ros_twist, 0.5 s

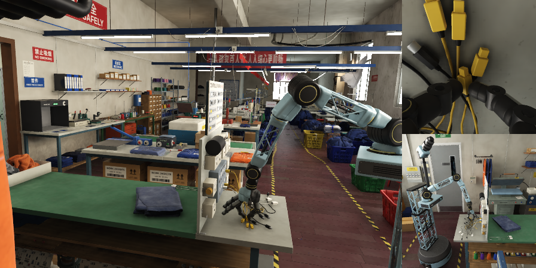R 670 249 31, 17 -16 -97, 93 35 11, 6, tips 0 -20 175, 30 117 163, 0 9 176, -30 119 162. Base. Camera 139 1655 702, 50 -85 -15, -86 -51 3

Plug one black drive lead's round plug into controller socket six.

twist: {linear: {x: 0.000, y: 0.000, z: 0.055}, angular: {x: 0.00, y: 0.00, z: 0.00}}
gripper: {position: 0.000}
thumb: {thumb_x: 0.000, thumb_y: 0.006, thumb_z: -0.001}
index: {index_x: 0.000, index_y: -0.006, index_z: 0.003}
middle: {middle_x: 0.000, middle_y: -0.007, middle_z: -0.002}
ring: {ring_x: 0.000, ring_y: -0.013, ring_z: 0.010}
cmd_vel: {linear: {x: 0.000, y: 0.000}, angular: {z: 0.000}}
